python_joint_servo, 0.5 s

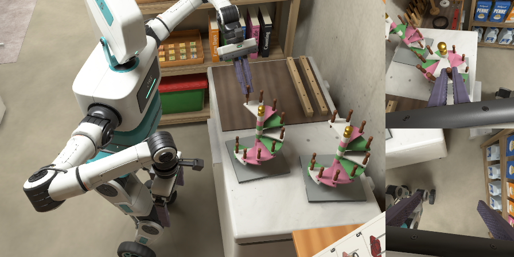R joints -6 112 28 114 -61 99 -147, 338 -380 254, 0 0 -100, 0 -100 0, 128. L joints 118 51 -92 113 -72 62 10, 475 78 297, 36 -52 -77, -82 -58 0, 11. Torso joints 360. Base. Camera 603 -910 1248, -21 62 -76, 96 26 -6
right.servo_j([-0.111, 1.952, 0.492, 1.989, -1.069, 1.730, -2.565])
right.gripper.move(0.128)
left.servo_j([2.059, 0.884, -1.608, 1.970, -1.261, 1.082, 0.182])
left.gripper.move(0.011)
torso.move(0.360)
base.move(0.000, 0.000, 0.000)

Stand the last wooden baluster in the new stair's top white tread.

left.servo_j([2.038, 0.893, -1.619, 1.993, -1.290, 1.058, 0.192])
left.gripper.move(0.009)
